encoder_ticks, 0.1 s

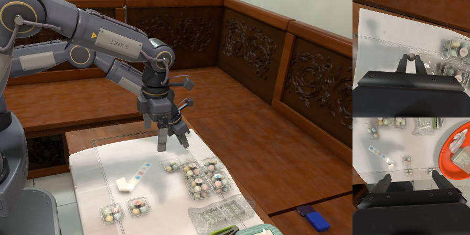R joints -10 30 -10 85 -16 66 8, 514 -237 295, 0 0 -100, 0 -100 0, 110. L joints -16 85 -10 40 -26 39 38, 731 28 62, 41 1 -91, 13 -99 4, 21. Torso joints 230. Camera 257 -966 774, 35 80 -48, 93 -37 6
1938,2394,1931,3012,1863,2804,2133,110,1862,3017,1936,2503,1755,2490,2485,21,230

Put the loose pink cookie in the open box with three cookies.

1938,2394,1931,3012,1863,2804,2133,110,1845,3026,1931,2478,1786,2572,2563,20,230
